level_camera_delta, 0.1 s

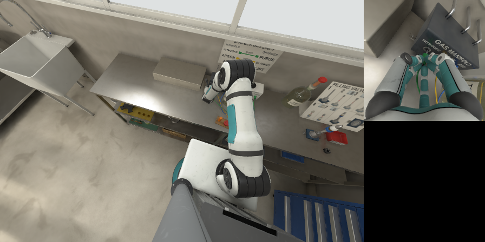R 259 845 676, 31 57 76, 82 25 -51, 13, tips 0 -14 147, 14 -4 147, 9 11 147, -9 12 146, -14 -5 147. Base. Camera 908, 0 92 40, 100 0 0

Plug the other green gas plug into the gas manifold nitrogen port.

R501500503501500500498t500500500i500500500m500500500r497491497l505508495 B500500500
